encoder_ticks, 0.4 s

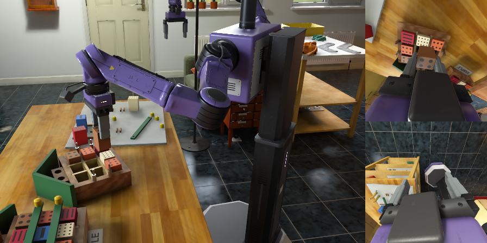R joints 144 36 41 88 100 101 -142, 529 -244 278, 0 0 -100, -62 -79 0, 94. L joints 114 123 88 107 -40 -144 -75, 240 623 165, 1 -1 -100, -90 43 -1, 44. Torso joints 739. Base. Camera -406 1239 596, 47 -78 -42, -86 -52 0
3690,2457,2519,3052,3190,3201,433,94,3344,3451,3047,3269,1590,414,1189,44,739,0,0,2048

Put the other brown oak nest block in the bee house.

3690,2457,2519,3052,3190,3201,433,94,3373,3452,3027,3172,1519,433,1052,39,739,0,0,2048
